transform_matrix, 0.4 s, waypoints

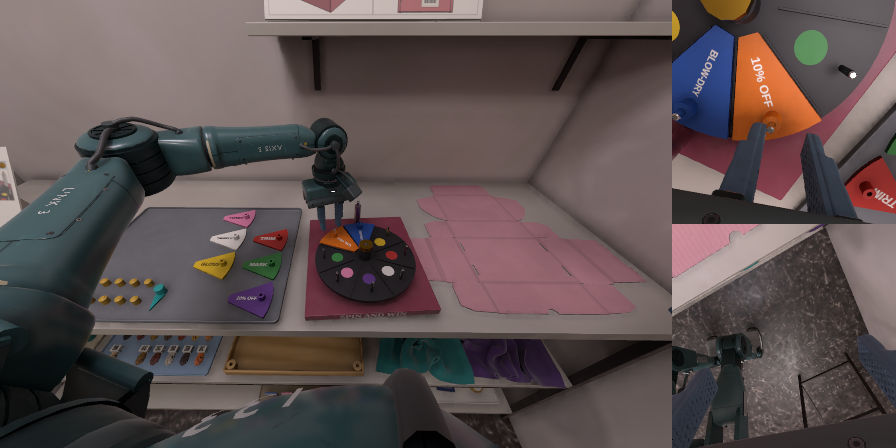R 353 -398 1052, 0 0 -100, 0 -100 0, 110. L 520 152 944, 1 -1 -100, -60 80 -1, 29. Base. Head 16 40. Camera 111 23 1300, 74 21 -64, 27 -96 0
right matrix: 1.000 -0.001 0.000 0.353 -0.001 -1.000 0.000 -0.398 0.000 0.000 -1.000 1.052; gripper: 0.110
left matrix: -0.803 -0.596 0.007 0.520 -0.596 0.803 -0.007 0.152 -0.002 -0.010 -1.000 0.944; gripper: 0.029
base: 0.000 0.000 0.000
head: 0.275 0.698

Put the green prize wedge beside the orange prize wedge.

right matrix: 1.000 -0.001 0.000 0.352 -0.001 -1.000 0.000 -0.398 0.000 0.000 -1.000 1.052
left matrix: -0.919 -0.394 0.006 0.457 -0.394 0.919 0.000 0.228 -0.005 -0.002 -1.000 0.954
base: 0.001 0.000 0.000
